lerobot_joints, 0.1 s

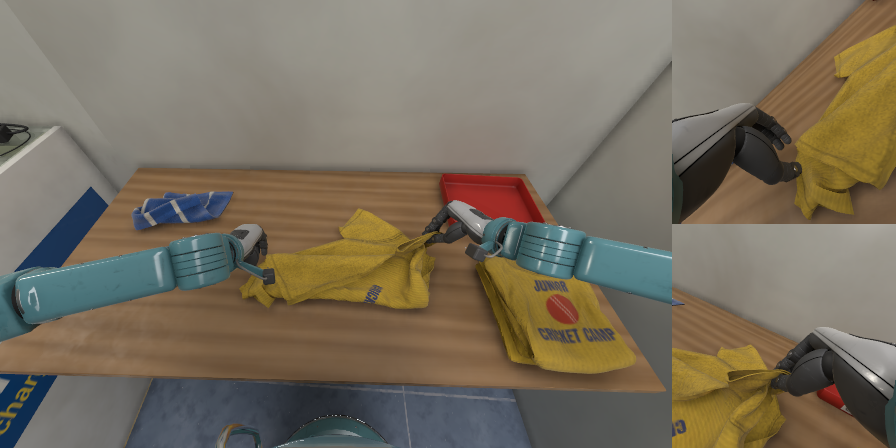R joints 66 66 -88 120 17 -35 94, 491 -202 122, 19 43 -89, 98 0 21, 0, tips 15 39 125, 22 49 125, 4 46 125. L joints 56 48 -78 123 17 -76 78, 457 168 76, 7 -1 -100, -100 0 -7, 32, tips 15 -24 124, 21 -70 125, 4 -71 125. Torso joints 329. Base. Head 0 50. Camera 138 0 580, 64 0 -77, 0 -100 0
{"right_j1.pos": 65.7, "right_j2.pos": 66.3, "right_j3.pos": -87.8, "right_j4.pos": 119.9, "right_j5.pos": 17.1, "right_j6.pos": -34.7, "right_j7.pos": 94.2, "right_grip.pos": 0, "right_thumb_x.pos": 14.6, "right_thumb_y.pos": 38.7, "right_thumb_z.pos": 124.9, "right_index_x.pos": 21.6, "right_index_y.pos": 49.5, "right_index_z.pos": 125.4, "right_middle_x.pos": 4.1, "right_middle_y.pos": 45.6, "right_middle_z.pos": 124.9, "left_j1.pos": 55.7, "left_j2.pos": 47.7, "left_j3.pos": -78.5, "left_j4.pos": 122.6, "left_j5.pos": 17.3, "left_j6.pos": -76.5, "left_j7.pos": 78.3, "left_grip.pos": 33, "left_thumb_x.pos": 15.0, "left_thumb_y.pos": -23.7, "left_thumb_z.pos": 124.2, "left_index_x.pos": 21.1, "left_index_y.pos": -69.8, "left_index_z.pos": 125.1, "left_middle_x.pos": 4.2, "left_middle_y.pos": -70.5, "left_middle_z.pos": 125.1, "t1.pos": 329.0, "forward.pos": 0.0, "left.pos": 0.0, "turn_left.pos": 0.0, "pan.pos": 0.0, "tilt.pos": 50.0}

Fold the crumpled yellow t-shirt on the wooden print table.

{"right_j1.pos": 65.7, "right_j2.pos": 66.4, "right_j3.pos": -87.8, "right_j4.pos": 120.0, "right_j5.pos": 17.1, "right_j6.pos": -34.7, "right_j7.pos": 94.2, "right_grip.pos": 0, "right_thumb_x.pos": 20.2, "right_thumb_y.pos": 75.5, "right_thumb_z.pos": 104.5, "right_index_x.pos": 18.0, "right_index_y.pos": 23.8, "right_index_z.pos": 111.2, "right_middle_x.pos": 5.8, "right_middle_y.pos": 35.1, "right_middle_z.pos": 118.2, "left_j1.pos": 56.8, "left_j2.pos": 45.5, "left_j3.pos": -79.7, "left_j4.pos": 125.4, "left_j5.pos": 18.9, "left_j6.pos": -82.3, "left_j7.pos": 79.8, "left_grip.pos": 33, "left_thumb_x.pos": 15.1, "left_thumb_y.pos": -23.8, "left_thumb_z.pos": 124.2, "left_index_x.pos": 21.2, "left_index_y.pos": -69.7, "left_index_z.pos": 125.1, "left_middle_x.pos": 3.8, "left_middle_y.pos": -71.0, "left_middle_z.pos": 125.0, "t1.pos": 329.1, "forward.pos": 0.0, "left.pos": 0.0, "turn_left.pos": 0.0, "pan.pos": 0.0, "tilt.pos": 50.0}
